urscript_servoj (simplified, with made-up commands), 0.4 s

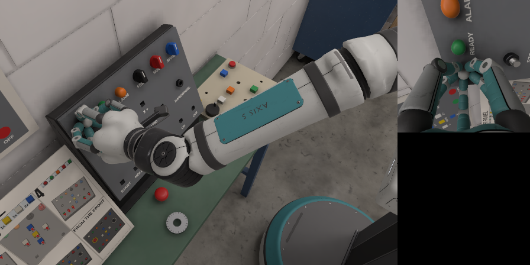R joints -47 46 77 -92 44 -1, 727 472 295, 93 -1 -37, -16 89 -42, 20, tips 0 -17 146, 17 -6 146, 11 14 146, -11 14 146, -17 -6 146. Torso joints 774. Base. Camera 341 665 831, 30 -47 -83, -82 -58 4
servoj([-0.8289, 0.8030, 1.3474, -1.6071, 0.7662, -0.0226])
rq_move(223)
set_thumb([0.000, -0.017, 0.146])
set_index([0.017, -0.006, 0.146])
set_middle([0.011, 0.014, 0.146])
set_ring([-0.011, 0.014, 0.146])
set_little([-0.017, -0.006, 0.146])
set_torso([0.774])
set_base([0.000, 0.000, 0.0000])

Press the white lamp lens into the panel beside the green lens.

servoj([-0.8292, 0.7996, 1.3518, -1.6072, 0.7659, -0.0216])
rq_move(215)
set_thumb([0.000, -0.021, 0.146])
set_index([0.018, -0.006, 0.146])
set_middle([0.013, 0.017, 0.146])
set_ring([-0.012, 0.016, 0.146])
set_little([-0.019, -0.007, 0.146])
set_base([0.000, 0.000, 0.0003])
